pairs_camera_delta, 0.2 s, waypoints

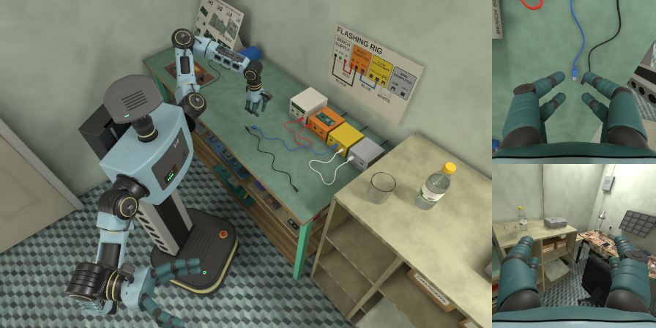R -124 275 665, 99 9 -7, -12 68 -73, 112, tips 19 -66 131, 19 66 131, -19 66 131, -19 -66 131. L 52 -251 1475, 10 62 78, -62 65 -44, 25, tips 19 21 131, 19 -21 131, -19 -21 131, -19 20 131. Base. Camera 1157, -7 -60 -80

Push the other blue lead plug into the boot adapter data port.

R: position x=+0 y=+0 z=+0 index index_x=+0 index_y=+0 index_z=+0 middle middle_x=+0 middle_y=+0 middle_z=+0 | L: position x=+3 y=+27 z=+35 grip=+1 thumb thumb_x=+0 thumb_y=-1 thumb_z=+0 index index_x=+0 index_y=+0 index_z=+0 middle middle_x=+0 middle_y=+0 middle_z=+0 ring ring_x=+0 ring_y=+0 ring_z=+0 | base forward=+0 left=+0 turn_left=+0.0
